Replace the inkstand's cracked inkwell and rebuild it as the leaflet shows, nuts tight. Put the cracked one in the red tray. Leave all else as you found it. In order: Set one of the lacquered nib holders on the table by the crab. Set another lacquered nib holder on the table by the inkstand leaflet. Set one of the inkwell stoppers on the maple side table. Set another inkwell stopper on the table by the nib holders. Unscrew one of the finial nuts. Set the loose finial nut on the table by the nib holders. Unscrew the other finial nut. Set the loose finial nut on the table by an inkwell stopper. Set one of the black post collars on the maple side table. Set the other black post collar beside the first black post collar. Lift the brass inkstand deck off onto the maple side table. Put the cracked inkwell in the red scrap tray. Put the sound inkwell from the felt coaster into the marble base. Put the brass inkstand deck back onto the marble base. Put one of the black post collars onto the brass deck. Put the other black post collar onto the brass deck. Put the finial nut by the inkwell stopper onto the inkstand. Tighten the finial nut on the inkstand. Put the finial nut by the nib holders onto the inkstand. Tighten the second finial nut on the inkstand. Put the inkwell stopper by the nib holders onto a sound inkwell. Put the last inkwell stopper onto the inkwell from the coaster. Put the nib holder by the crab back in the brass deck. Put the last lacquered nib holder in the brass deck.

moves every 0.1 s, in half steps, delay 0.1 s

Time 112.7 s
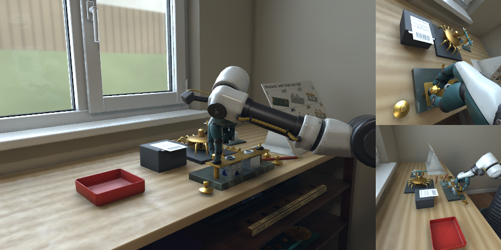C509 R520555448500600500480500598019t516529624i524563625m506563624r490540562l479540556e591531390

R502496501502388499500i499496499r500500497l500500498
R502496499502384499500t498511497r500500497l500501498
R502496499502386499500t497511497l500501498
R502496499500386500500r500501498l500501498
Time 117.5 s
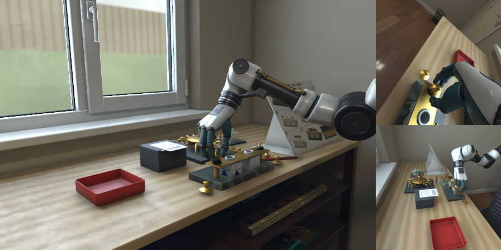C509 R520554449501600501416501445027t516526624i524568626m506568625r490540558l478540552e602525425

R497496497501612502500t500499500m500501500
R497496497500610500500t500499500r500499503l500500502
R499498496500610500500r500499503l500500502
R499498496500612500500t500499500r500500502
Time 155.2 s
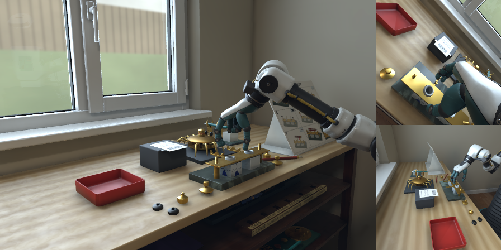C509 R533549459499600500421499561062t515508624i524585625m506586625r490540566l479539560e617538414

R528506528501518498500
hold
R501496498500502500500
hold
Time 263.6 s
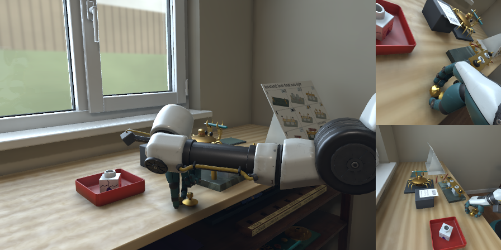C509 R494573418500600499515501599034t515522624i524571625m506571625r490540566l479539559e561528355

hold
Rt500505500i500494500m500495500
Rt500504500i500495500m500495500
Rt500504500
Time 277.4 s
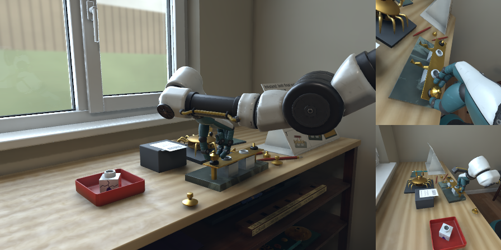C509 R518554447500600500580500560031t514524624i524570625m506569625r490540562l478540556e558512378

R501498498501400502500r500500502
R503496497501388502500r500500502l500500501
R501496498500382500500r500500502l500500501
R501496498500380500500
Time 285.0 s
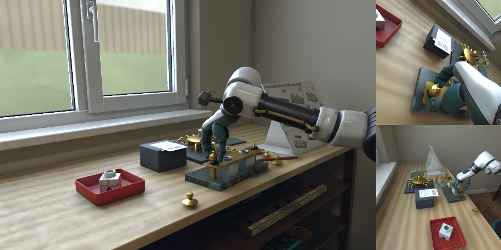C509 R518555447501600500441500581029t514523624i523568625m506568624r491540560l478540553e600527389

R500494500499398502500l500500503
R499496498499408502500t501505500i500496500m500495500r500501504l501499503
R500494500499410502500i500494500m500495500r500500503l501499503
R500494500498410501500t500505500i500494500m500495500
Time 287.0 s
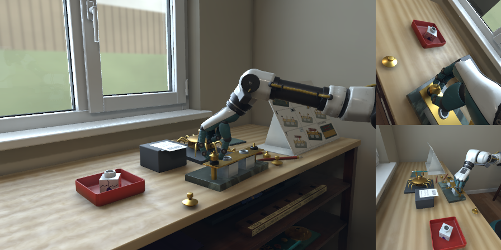C509 R518555447500600499405501531017t514531624i524565625m506562624r490541557l478541551e609517399

R499496498502608499500r499501499
R498496499502616499500
R498496499502620499500
R496496499501620498500
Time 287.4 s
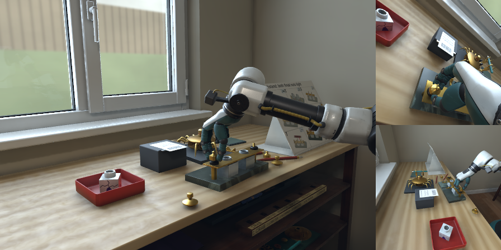C509 R518555447499600499450501587017t514530624i524564625m506560624r490542556l478541551e599528388

R496496499501620498500
R496494499499622498500t505514496i499496499m500499499
R496494501499618498500t505510498i499498500m500499500
R498494501501606498500t502503500i500499500m500499500
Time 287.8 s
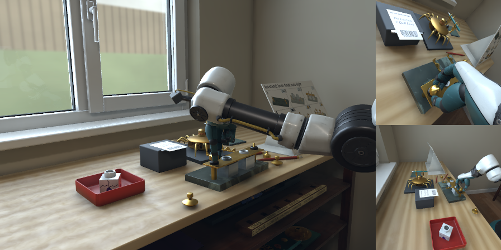C509 R518555447499600499529501596017t512529624i524562625m506560623r490542556l478541551e575526378

R498494501501592498500t501499500i500501500m500501500
R498494501501536498500t502497500i501504500m500503500
R499494498499470498500t502497500i500505500m500504500
R503496495500420500500
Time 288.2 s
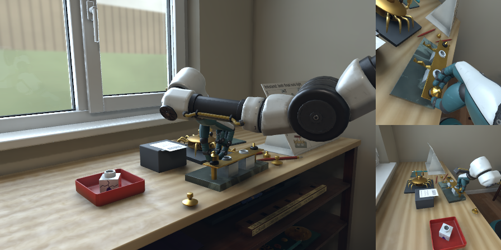C509 R517555448500600500576500565023t512526624i524564625m506563624r490542556l478541551e559514378

R505494495500396500500
R503494497500384500500t501500500i500502500m500503500r500500503l500499501
R501496498500380500500
R499496498501378502500t502500500m500503501r500499503l501498505
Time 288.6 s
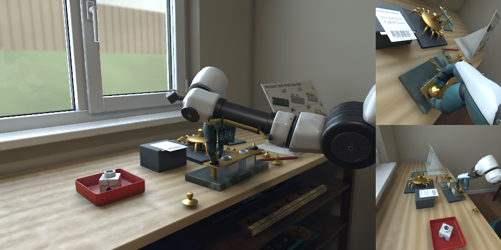C509 R518555447500600500523500597028t513524624i523568625m506566624r490542557l478541551e577527378

R499496498501382502500m500502501r501497504l501499504
R499494498499380502500i500501500m500502501r500498504
R499496498498380501500l500500502
R499494498499386502500r500500502
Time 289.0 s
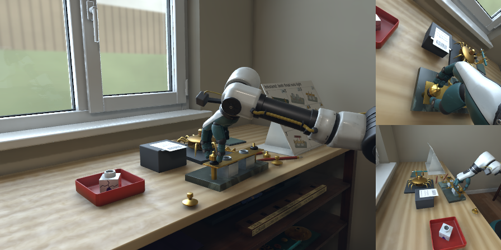C509 R518555447501600500444500583030t514524624i524569625m506569625r490540562l479540556e599527389

R499494498499396502500r500500502l500500502
R500494500499406502500t500504500i500497500m500495500r500500503l501500503
R500494500499410502500
R501494502498412501500t500504500i500496500m500495500
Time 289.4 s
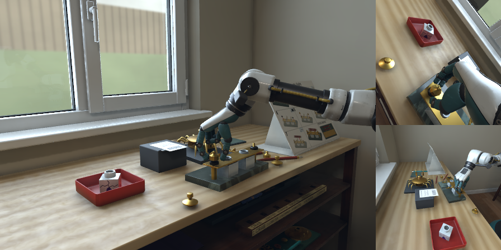C509 R518555447501600501403501524029t515525624i524569625m506569625r490540565l478539558e608517400

R500494500498410501500t500503500i500496500m500496500
R499496498498420501500t500503500i500501500
R501496496499478502500t500501500i500499500m500499500
R503494497500544500500t501506498i499497499m500498498r500501498l500500498
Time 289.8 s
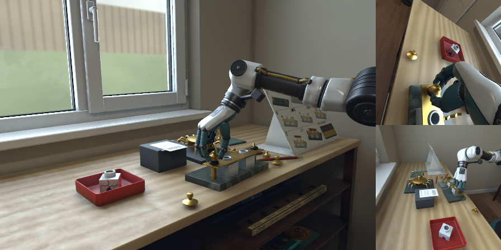C509 R518555448501600500406501465021t515529624i524567625m506563625r490540566l479539560e595511402

R505494497500582500500t501512497i499494499m500495498r500500497l500500497
R503494495501590502500t502512497m500494498r500500497
R499494496501590502500t502511497i499492498m500493497r500500497l501500497
R499494496500592500500t502511497m500492497r500500497
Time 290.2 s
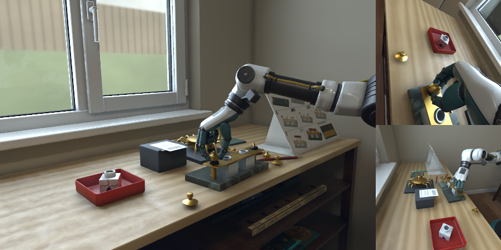C509 R518555448501600499400501505018t514531624i524566625m506563625r490540563l479539557e606514402

R497494497500596500500r500500497l501501498
R497494497502604499500m499494498r500500497l500500498
R497494497502612499500
R498494499502618499500t503513496r500501497l500500498
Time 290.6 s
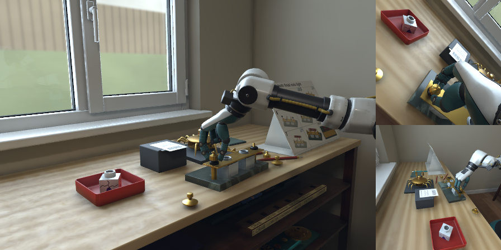C509 R518555447500600499424501565018t514530624i523565625m506561625r490540560l479540554e606523394

R498494499502622499500
R498494501502620499500
R498494501501622498500i500496499m500496498r500501499l500501499
R498494501501620498500
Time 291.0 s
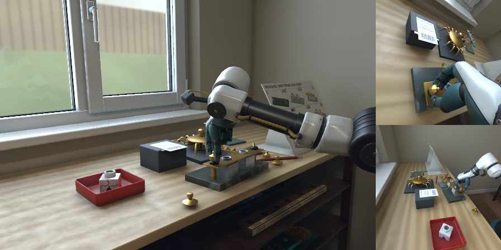C509 R518555447499600498495502600018t513529624i523564625m506560625r490541557l479540552e585529381

R498494501501616498500t503508498i500498499m500498499
R498494501501604498500t501501500i499500500m500499500r500499500l500499501
R498492501501578498500t501498500i499503500m500502500
R499492498501518498500t501497500i500505500m500504500
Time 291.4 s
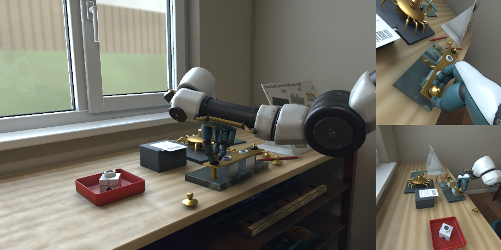C509 R518555447499600499565501576020t512527624i523563624m506561625r490541557l478541552e564518378

R501494498502456499500t502497500m500503500
R503496497502410499500t501498500
R503494497500390500500t501499500i500501501m500504500r500500502l501500502
R503494497500382500500t501500500i500501501m500504500r500501505l501499504
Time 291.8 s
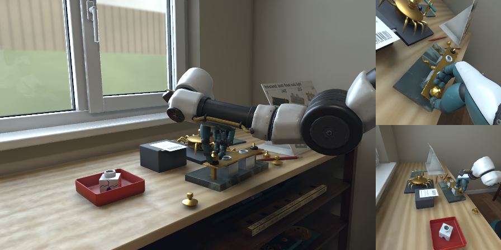C509 R518555448500600500553500585027t513524624i523567624m506565625r490541557l478540553e567521377

R501494498501382502500
R499496498501380502500t501500500i500501500r500500503l500500503
R499496498501380502500m501501500r499500502l500500503
R499496498499380502500i500501500r499500502l500500502
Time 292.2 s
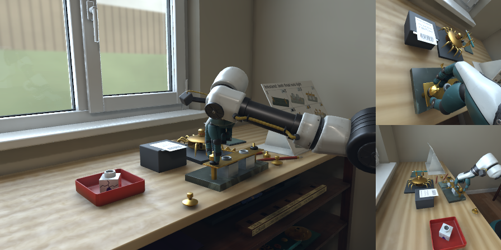C509 R518555447501600500466500594030t514524624i523569625m506569625r491541562l479539557e596528386

R499494498499380502500r500500502l500500502
R499494498499390502500r500500502
R502494499499402502500t501500500
R502496499499408502500t501504500i500496500m500496500r500499502
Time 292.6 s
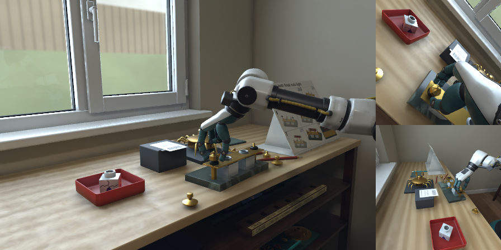C509 R518555447501600500413501549031t514524624i523569625m507570625r490541565l478539559e607521396

R500494500499410502500r500499501
R500494500498410501500t500504500i500495500m500496500
R500494500498410501500t500503500i501500500m500496500
R499494498498420501500t500503501i500501500
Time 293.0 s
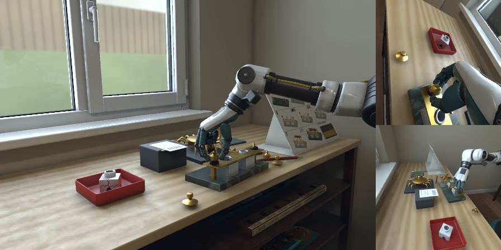C509 R518555447501600500401501489023t515528624i524566626m507566625r490540566l478539560e603513402

R501494496499450502500t500499500i500498499m499500500
Rt500503499i499495499m500499499r500500499l501500499
Rt501509497i499493498m500497498r500500497l501500497
Rt500505498i499496499m500498499
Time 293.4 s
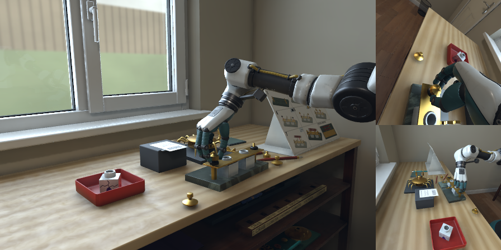C509 R518555447500600499411499454021t515528624i524566625m506564625r490540566l479539559e592509403

R502494499502504499500t501505499m500497499r500500497l501500497
R502494499501530498500t501506499i499495499m500496499r500500497
R502496499501564498500t501507498r500500497l501500498
R503496497500586500500t501509498i499493499r500500497l500500498
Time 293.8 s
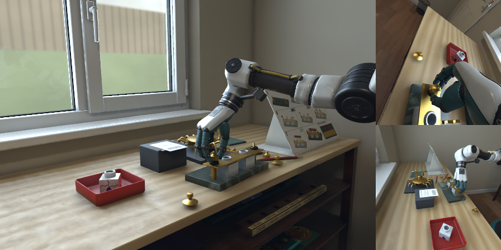C509 R518555447500600500408500460020t515530624i524565625m506563624r490540562l479539556e594510402

R503496497501590502500t500510497m499495498l500500498
R501496498501590502500t501511497i499492498r500501497l500501498
R499496498501592502500m500494498l500501498
R499496498500594500500
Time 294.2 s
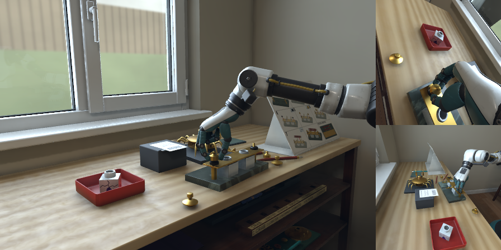C509 R518555447501600500402501518018t515530624i524565626m506563624r490540559l479540553e608516401

R499496498500602500500t501512497i499492498m500496499r500501499l500501499
R499496498500610500500
R499496496502616499500
R498496499501620498500t503513496m500499499r499501499l500501499
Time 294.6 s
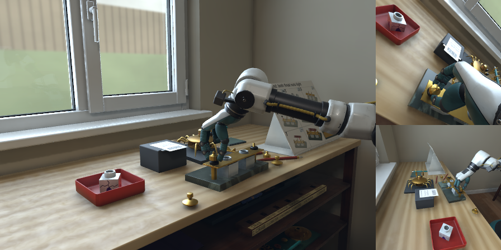C509 R518555447499600499435500576017t514530624i524563625m506560624r490541557l478541551e603526391

R498496499499622498500
R498496499499620498500
R498496499499620498500t506514496i499496498r500501499
R498496499499616498500t505509498i499497499r500501500
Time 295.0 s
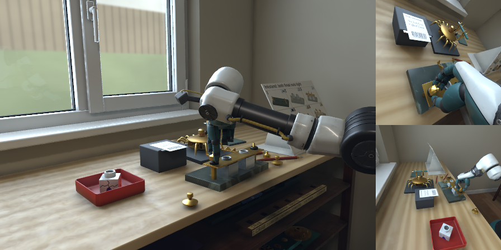C509 R518555447499600499512501599017t512529624i524562625m506560623r490542556l478542551e581528379

R498494501499604498500t502502500i500499500r500500501
R498494501499586498500t501499500i500502500m500501500r500499500
R498494501499530498500t501497500i500504500m500504500
R499496498499464498500t501497500i500506500m500504500
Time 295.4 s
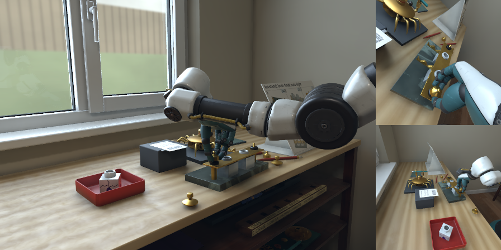C509 R518555447499600500574501567020t510526624i524562625m506561624r490542556l478542551e561515378

R503496495500416500500
R505496495500394500500
R503494497500384500500t501500500i500502501m500502501r500499502l500499502
R501496498500382500500t502500500m500503501r500499506l501498505
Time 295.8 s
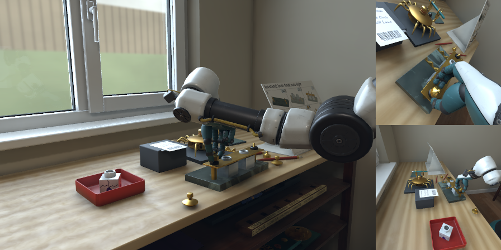C509 R518555447500600500539500592028t511523624i524568625m506565624r490542556l478542551e572524377

R499496498501380502500t503500500i500501500m500503501r500499505l500499504
R499496496499378502500m500503501l501498503
R499496496499380502500r500500502l501498503
R499496498499384502500r500500502
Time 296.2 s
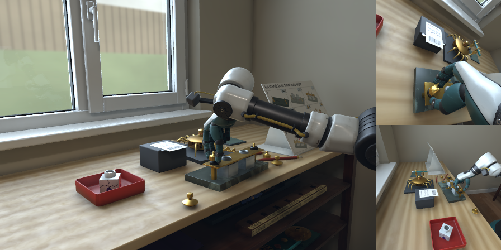C509 R518555447501600500459500591030t514524624i524569625m506569625r490540561l478540555e595529385

R501496498499392502500r500500502
R501494498499402502500r500500502l500500501
R500494500499408502500t501505500i500496500m500495500r500500503l500501502
R500494500499410502500
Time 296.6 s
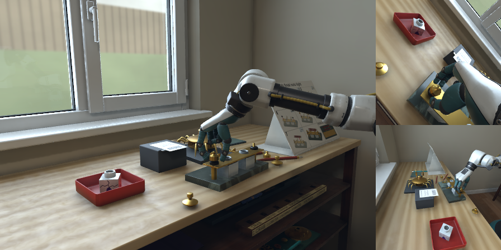C509 R518555447501600501408501539031t514524624i524569625m506570625r490540564l479538558e608519398

R500494500498410501500i500496500m500495500
R500494500498408501500t500503500i500496500m500497500
R499494498498418501500t500499500i500499500m500499500
R501494498498476501500t500503499i499497499m500498499r500500499
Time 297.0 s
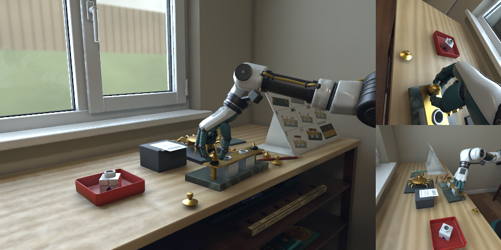C509 R518555448501600501402501479021t515529624i524566626m506564625r490540566l479539559e600512402

R503496497500544500500t501509497i499495498m500496498r500500497l500500498
R505496497500582500500t501511497i499495498m500496498l501500497
R503494495501592502500t501508498i499495499r500500497
R499494496501590502500t502508498i499493498m500496498r500500497l501501497
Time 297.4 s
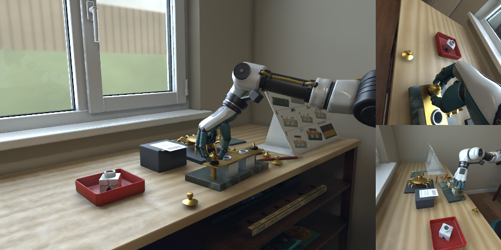C509 R518555448501600500400501490019t514531623i524566625m506563625r490540564l479539558e603513402

R499494496501592502500t502510498i499492498m500495498r500500497
R499494496500596500500i499493498r500500497l500500498
R499494498500606500500t503512497i499493498m500495498r500500497l500500498
R498494499502614499500l500500498
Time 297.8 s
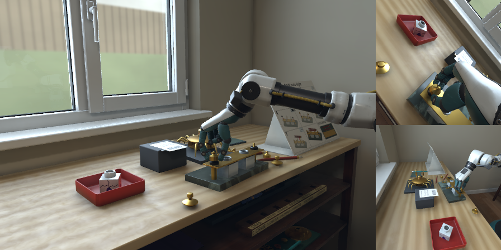C509 R518555447500600499413501550018t514530624i524565625m506562624r490540560l479540554e608520397

R498494499502618499500
R498494499501620498500m500496499r500501498l500501498
R496494499501622498500
R496494499501622498500
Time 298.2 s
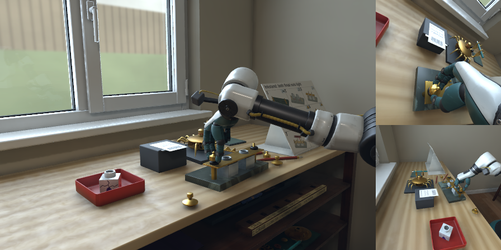C509 R518555447499600499474501596018t514529624i524564625m506560624r490540558l479540552e592529384

R496494501501622498500t504514496i499495499m500497499r499501499l500501499
R498494501501614498500t503508498i499498499m500498499r500501500l500501500
R498494501501604498500t501501500i500501500m500499500r500500501l500500501
R500494500501580498500t501498500i500503500m500502500r500499501l500499501
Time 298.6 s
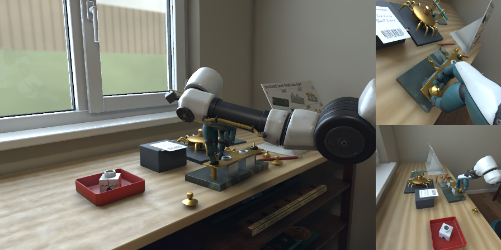C509 R518555447499600499552501585018t512528624i524562624m506561624r490541556l478542551e568522377

R499494498502516499500t501497500i501505501m500504500
R501494498502454499500t501498500
R503494497500410500500t501498500i500502500
R503492497500392500500t501499500m500503500r500500501l501500501
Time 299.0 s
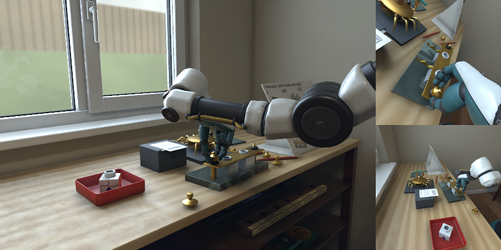C509 R517556448500600500566500575026t513524624i524567625m506565624r490540557l478541552e563518377

R501496496500382500500
R501496498500382500500r500500501
R499496498501380502500i500501500m500502500r500500502l500499502
R499496498501380502500t501500500i500502500r500498503l500499504
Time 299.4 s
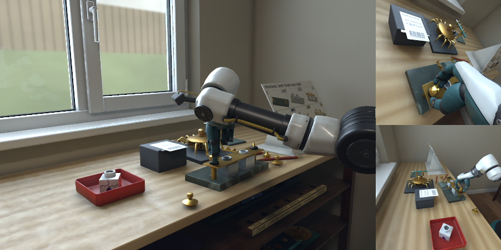C509 R518555447501600499496501600029t514524624i524567625m506567624r490540558l479541553e584529380

R499496496499382502500i500502501m500502501r500500505
R499494498499384502500l500500503
R499494498499392502500r500501503
R502494499499402502500r500500502l500500502
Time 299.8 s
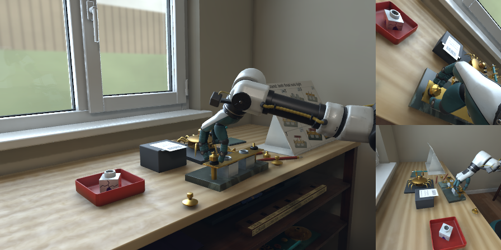C509 R518555447501600500425501566031t515524624i524570625m506570625r490540563l478540557e605524393

R502496499499408502500t500505500i500494500m500495500r500500502l501499502
R500494500499410502500
R500494500498412501500i500494500m500495500
R500494500498408501500t500504500i500499499m500496500
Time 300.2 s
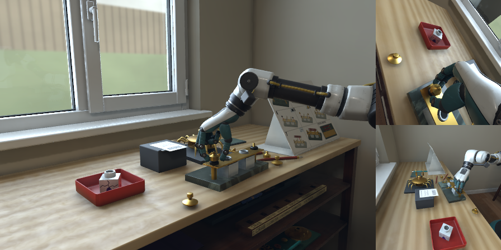C509 R518555447501600501400501506024t515527624i524566626m506566625r490540566l479539559e607515401

R499496498498418501500t500501500i499497499m500499500
R501494496499448502500t501505498i499494498m500498498r500500499l500501499
Rt501510497i499491498m500496498r500500497l500500497
R505494497500496500500t501512496m500496498
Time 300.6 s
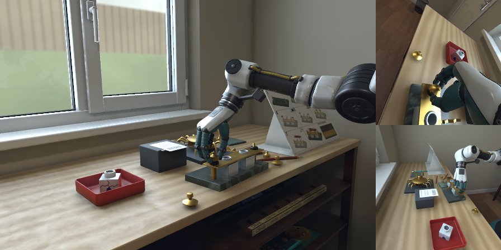C509 R517555447500600500410500455020t515528624i524565625m506563625r490540566l479539559e592509402

Rt501511497r500500497l501500497
Rt501511497i499492498m500495498r500500497
R501494498500502500500t502512497i498491498m500494498r500500497l501501498
R502494499502526499500t502518494i498488496m500491496r500500497l500500498
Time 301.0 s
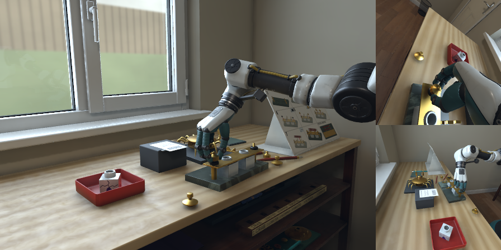C509 R518555447500600499411500454018t515530623i524564626m506563624r491540562l479539556e591509402

R504494499502560499500t502515495i498490497m500493497r500500497l500500498
R503494497502584499500t502514496i498492497m500495498l500500498
R503494497500592500500t502515495i498490497m499494497r499501498l500501498
R501494498501592502500t502518494i498488496m499491496
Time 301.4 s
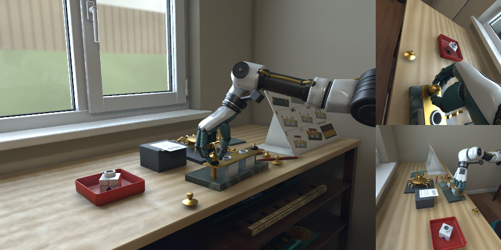C509 R518555447501600500401501485018t515531623i524564626m507563624r491540558l479540553e602513402

R499494498501592502500t503520494l500501499
R499494498500594500500r500501499l500501499
R499494498500602500500m500492497
R499494498502610499500t503520493r500502499
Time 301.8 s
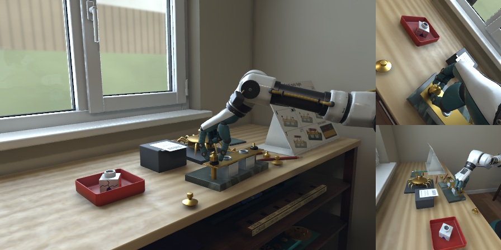C509 R518555447500600499411501546017t515530624i524564625m506561624r490541557l479541551e608520397

R499494498502618499500
R498494501501620498500
R498494501501620498500
R498494501501620498500
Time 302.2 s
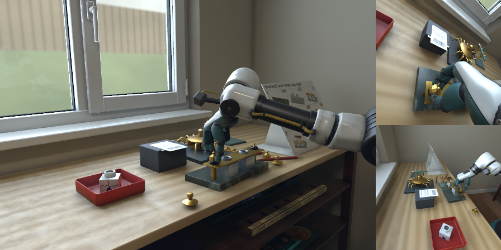C509 R518555447499600499469501595017t515529624i524563625m506560624r490543556l478541551e593529384

R500494500501620498500i498491498m500495498
R500494500499618498500t503516495i499494498m500496498
R500494500499606498500t502505499i500499500m500499500
R500494500501592498500t501499500i500502500m500501500
